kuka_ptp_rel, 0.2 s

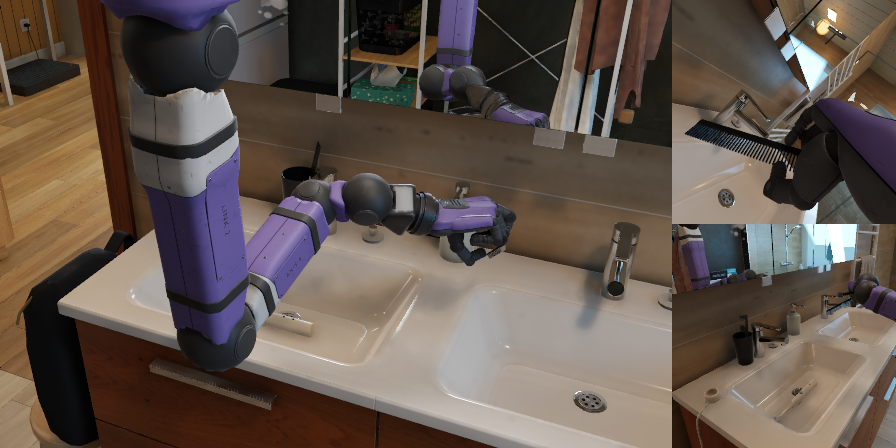R joints -84 -3 119 65 -32 -30, 275 392 1032, 52 23 -83, 68 47 56, 8, tips 18 27 105, 18 67 105, 7 33 70, -8 28 65, -17 31 57. Torso joints 542. Base. Camera 437 -610 1626, -35 80 -49, 92 40 1

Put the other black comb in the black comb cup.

PTP_REL {A1 -7.73, A2 -1.85, A3 4.50, A4 1.98, A5 4.66, A6 -6.29}
GRIP(0.0)
